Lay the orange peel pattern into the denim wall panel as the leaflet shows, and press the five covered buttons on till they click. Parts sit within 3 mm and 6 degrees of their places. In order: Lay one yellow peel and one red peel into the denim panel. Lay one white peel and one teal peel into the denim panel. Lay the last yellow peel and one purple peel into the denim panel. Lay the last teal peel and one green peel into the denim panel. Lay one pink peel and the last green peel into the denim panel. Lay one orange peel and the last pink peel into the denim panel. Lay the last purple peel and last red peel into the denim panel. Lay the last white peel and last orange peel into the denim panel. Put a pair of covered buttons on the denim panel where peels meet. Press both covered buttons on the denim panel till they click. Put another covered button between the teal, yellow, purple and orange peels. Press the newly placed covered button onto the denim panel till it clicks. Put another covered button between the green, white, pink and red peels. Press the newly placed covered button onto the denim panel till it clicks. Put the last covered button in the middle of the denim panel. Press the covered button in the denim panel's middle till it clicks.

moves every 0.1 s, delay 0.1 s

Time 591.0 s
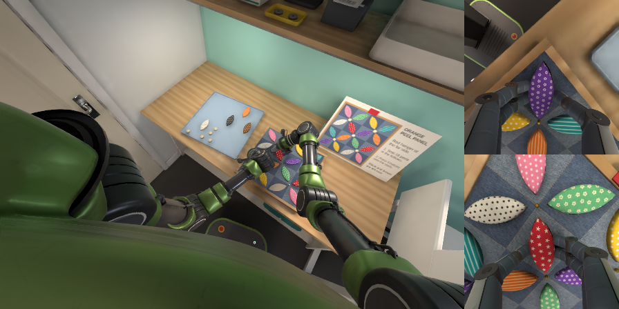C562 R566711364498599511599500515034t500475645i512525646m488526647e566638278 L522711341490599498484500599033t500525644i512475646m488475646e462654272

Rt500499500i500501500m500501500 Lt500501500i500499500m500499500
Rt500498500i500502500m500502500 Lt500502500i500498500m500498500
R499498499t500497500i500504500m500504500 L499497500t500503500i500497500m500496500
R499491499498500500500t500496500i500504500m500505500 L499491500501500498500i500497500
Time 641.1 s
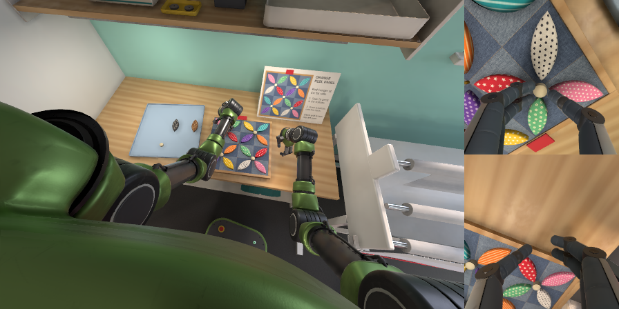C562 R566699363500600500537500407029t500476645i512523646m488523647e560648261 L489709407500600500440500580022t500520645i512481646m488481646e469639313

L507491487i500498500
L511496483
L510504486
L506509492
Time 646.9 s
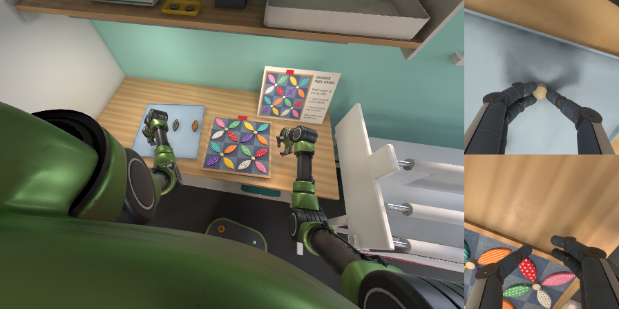C562 R566699363500600500537500407029t500476645i512523646m488523647e560648261 L392714381500600500401500486013t500515644i512484646m488486646e438646302

L527468498500507500500
L547468498500512500500m500511496
L561473498500515501500
L569481498500518500500
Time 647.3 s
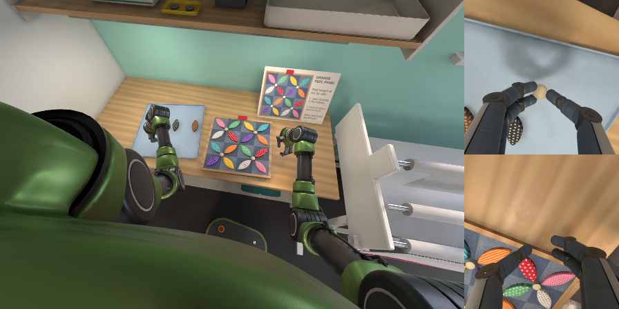C562 R566699363500600500537500407029t500476645i512523646m488523647e560648261 L400705381500600501400500494013t500515644i512485646m488486646e442648298

L573488499500519500500
L573493499500519499500
L573497499500519499500
L573499499500519499500
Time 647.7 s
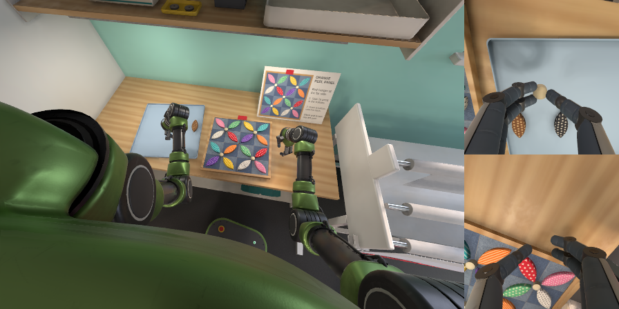C562 R566699363500600500537500407029t500476645i512523646m488523647e560648261 L425699381499600501401499516013t500515644i512485646m488486646e449651292

L573500499500519500500
L574499499500519500500
L574499498500519500500
L573499498500519499500
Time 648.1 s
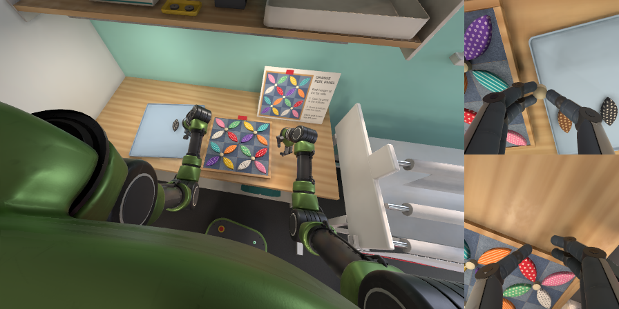C562 R566699363500600500537500407029t500476645i512523646m488523647e560648261 L451699381499600501408499538013t500515644i512485646m488486646e455652288

L573500499500519499500
L573500499500519499500
L573499499500519499500
L573499499500519499500
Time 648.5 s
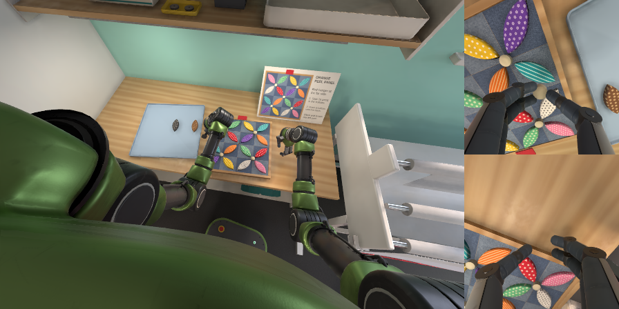C562 R566699363500600500537500407029t500476645i512523646m488523647e560648261 L477699381499600501419499559013t500515644i512485646m488486646e461651289

L573499499500519499500
L563499499500517499500
L546499499500512499500
L527499499500507499500
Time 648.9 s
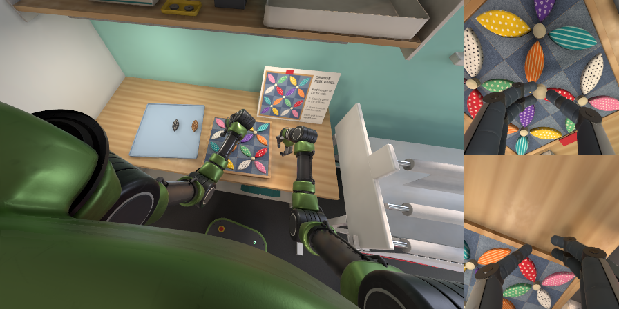C562 R566699363500600500537500407029t500476645i512523646m488523647e560648261 L502699381499600501435499576013t500515644i512485646m488486646e469649293

L512499499
hold
hold
hold
